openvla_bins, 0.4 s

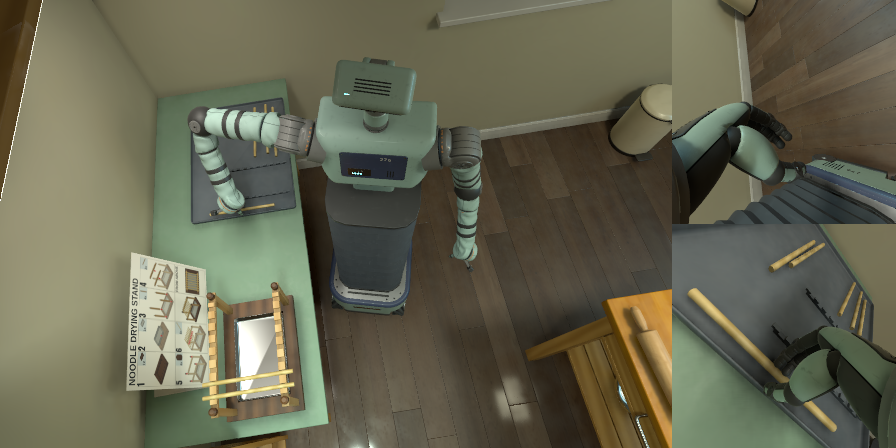R -372 -57 1671, 9 57 82, -13 -81 58, 20, tips 13 22 104, 18 56 105, 3 54 104. L 506 125 1828, -34 39 85, -65 55 -52, 30, tips 13 -18 104, 17 -61 105, 3 -60 105. Base. Camera 2300, -6 -41 -91

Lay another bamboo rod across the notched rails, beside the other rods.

127 121 126 146 126 128 68 128 128 128 128 128 128 128 128 128 128 128 128 128 128 128 94 128 128 128 128 128 128 128 128 128 128 128 128
